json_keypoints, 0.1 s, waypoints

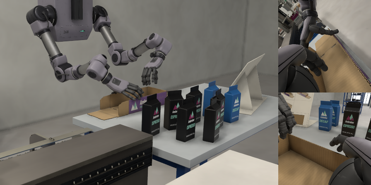R 588 -59 869, -5 57 -82, 96 24 11, 96, tips 15 -38 106, 29 132 105, 5 133 106, -19 133 102, -45 125 81. L 596 111 917, 13 -7 -99, 1 100 -6, 72, tips 15 -4 124, 24 -90 126, 5 -91 126, -15 -91 122, -37 -88 109. Base. Camera 1880 -1417 1354, -65 72 -24, 74 67 3
{"right": {"points": [594.6, -127.6, 967.2, 532.5, -73.5, 862.4, 644.3, -45.3, 874.9], "thumb": [15.2, -37.9, 106.4], "index": [29.0, 132.1, 104.8], "middle": [5.0, 133.1, 105.6], "ring": [-19.0, 133.1, 101.5], "little": [-45.0, 125.2, 81.4]}, "left": {"points": [580.4, 118.4, 1035.7, 596.6, 156.2, 914.0, 595.8, 64.8, 920.0], "thumb": [15.0, -3.8, 124.3], "index": [24.5, -90.4, 125.8], "middle": [5.0, -90.5, 125.6], "ring": [-14.7, -90.7, 121.8], "little": [-36.7, -88.2, 109.3]}, "base": [0.0, 0.0, 0.000]}

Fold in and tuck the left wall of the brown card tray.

{"right": {"points": [592.5, -128.4, 964.0, 530.6, -74.2, 859.2, 642.7, -46.8, 871.4], "thumb": [12.8, -38.9, 105.5], "index": [29.5, 132.1, 104.7], "middle": [5.0, 132.9, 105.9], "ring": [-18.9, 132.9, 101.2], "little": [-44.2, 124.9, 82.4]}, "left": {"points": [591.1, 84.6, 1035.8, 594.8, 135.0, 915.2, 595.7, 31.0, 916.5], "thumb": [15.0, 3.7, 124.3], "index": [25.1, -97.9, 125.7], "middle": [5.0, -98.0, 125.6], "ring": [-15.4, -98.2, 121.7], "little": [-38.4, -94.9, 106.5]}, "base": [0.4, 0.3, 0.000]}
